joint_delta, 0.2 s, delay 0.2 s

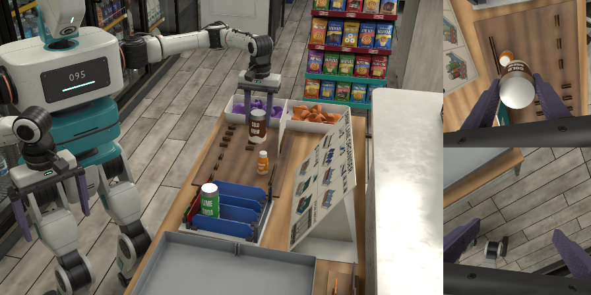R joints 92 41 -74 84 -90 107 -136, 518 -245 237, 0 0 -100, 0 -100 0, 128. L joints 90 81 -78 97 91 -102 -40, 403 484 199, 0 0 -100, -83 -56 0, 57. Torso joints 330. Base. Camera 1419 -470 968, -67 52 -53, 62 78 -1

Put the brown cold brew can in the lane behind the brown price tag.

R498500504501499502500500 L541398440536518523639487 B500500500
